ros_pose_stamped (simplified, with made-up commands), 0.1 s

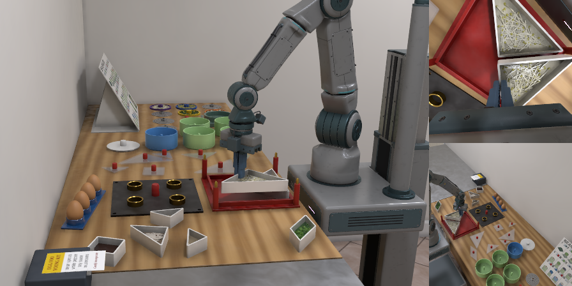R 372 71 78, 0 -1 -100, -71 71 -1, 3. Base. Camera 672 1470 609, -15 -94 -30, -99 15 2
pose: {position: {x: 0.3717, y: 0.0711, z: 0.0781}, orientation: {x: 0.383, y: -0.924, z: 0.003, w: 0.000}}
gripper: {position: 0.0029}
base: {forward: 0.0000, left: 0.0000, turn_left: 0.000}

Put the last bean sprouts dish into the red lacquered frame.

pose: {position: {x: 0.3717, y: 0.0716, z: 0.0771}, orientation: {x: 0.383, y: -0.924, z: 0.002, w: 0.001}}
gripper: {position: 0.0000}
